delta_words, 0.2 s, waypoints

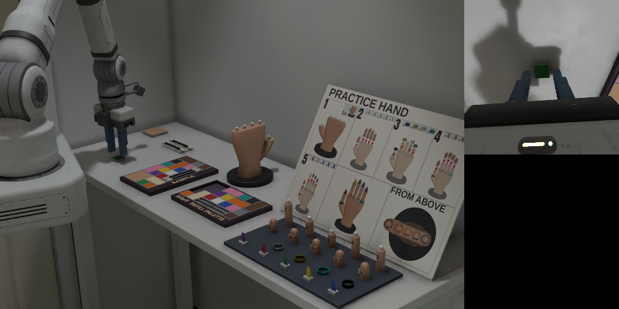R -334 705 1927, 0 100 1, 75 1 -67, 37. Base. Camera 737, -1 35 93, 100 4 0

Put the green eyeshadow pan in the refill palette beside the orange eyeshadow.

R down 9 B500500500
